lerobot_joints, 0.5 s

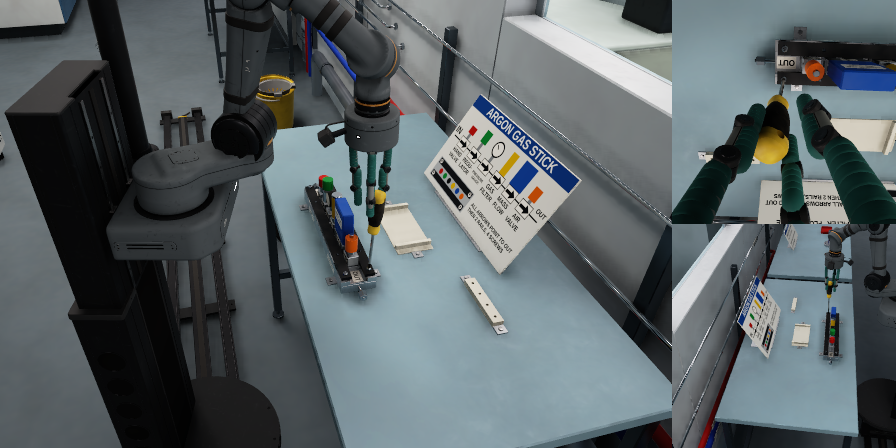R joints -29 43 2 126 -16 60 -89, 443 19 220, 1 0 -100, -86 51 -1, 37. Torso joints 788. Base. Camera 384 -911 846, -1 81 -59, 100 1 0
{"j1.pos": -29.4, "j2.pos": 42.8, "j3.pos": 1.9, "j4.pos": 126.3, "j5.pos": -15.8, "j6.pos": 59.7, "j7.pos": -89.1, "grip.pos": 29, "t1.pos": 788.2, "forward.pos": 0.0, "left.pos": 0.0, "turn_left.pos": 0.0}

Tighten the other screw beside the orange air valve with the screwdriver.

{"j1.pos": -37.4, "j2.pos": 53.3, "j3.pos": 5.2, "j4.pos": 123.0, "j5.pos": -16.0, "j6.pos": 59.9, "j7.pos": -23.5, "grip.pos": 22, "t1.pos": 787.9, "forward.pos": 0.0, "left.pos": 0.1, "turn_left.pos": 0.0}
